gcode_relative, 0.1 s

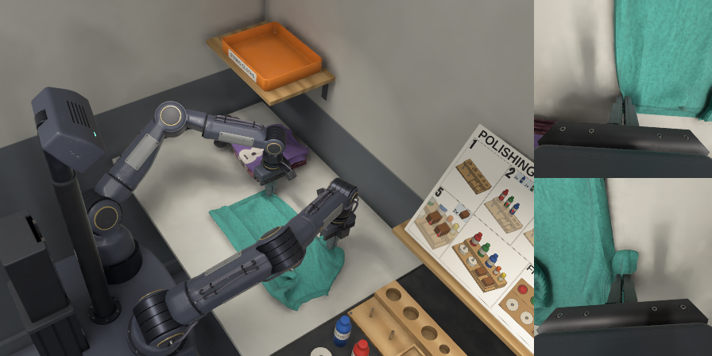R 629 -172 18, -3 0 -100, 100 0 -3, 3. L 594 108 16, -3 0 -100, -100 0 3, 3. Base. Camera -161 -943 1404, 40 57 -72, 83 -55 3

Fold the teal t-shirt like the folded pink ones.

T1 G91 G1 X-1.5 Y0.2 Z4.9 A-0.1 B-0.7 C0.0 S1.0
T2 G91 G1 X-1.3 Y-0.9 Z2.3 A0.1 B-1.1 C0.0 S2.0
